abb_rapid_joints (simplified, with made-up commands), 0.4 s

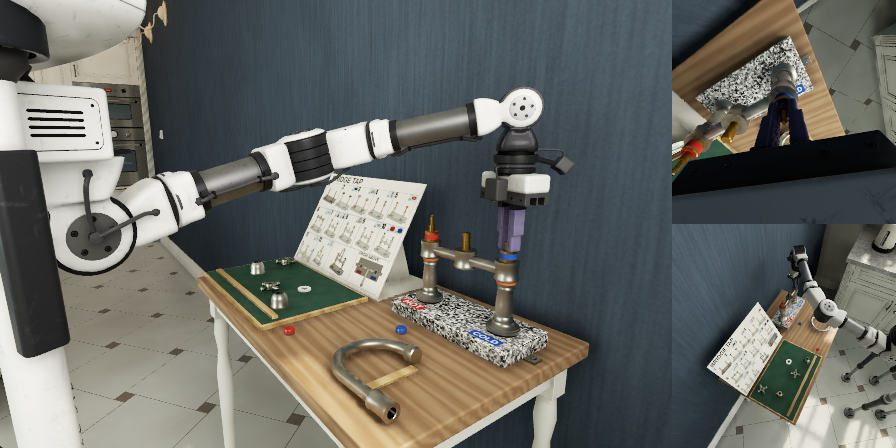R joints 15 103 86 55 81 101 148, 713 -448 194, 0 -1 -100, -63 -78 0, 12. Torso joints 536. Base. Camera -14 -577 372, 81 55 -20, 56 -83 -1
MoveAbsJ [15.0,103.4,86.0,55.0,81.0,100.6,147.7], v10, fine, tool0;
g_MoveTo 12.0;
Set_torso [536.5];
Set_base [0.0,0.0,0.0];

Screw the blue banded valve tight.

MoveAbsJ [14.9,103.0,85.3,55.0,81.4,100.9,168.4], v10, fine, tool0;
g_MoveTo 0.3;
Set_torso [535.6];
Set_base [-0.1,0.1,0.0];
